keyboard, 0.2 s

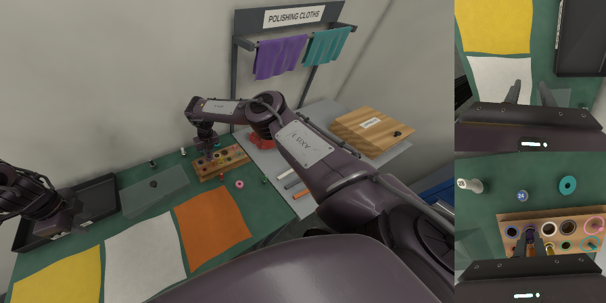R -94 602 506, 0 100 0, 88 0 48, 14. L -437 506 148, 0 100 0, -39 0 92, 39. Base. Camera 677, 0 75 66, 100 0 0

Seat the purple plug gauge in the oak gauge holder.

R> f3 s1 x14
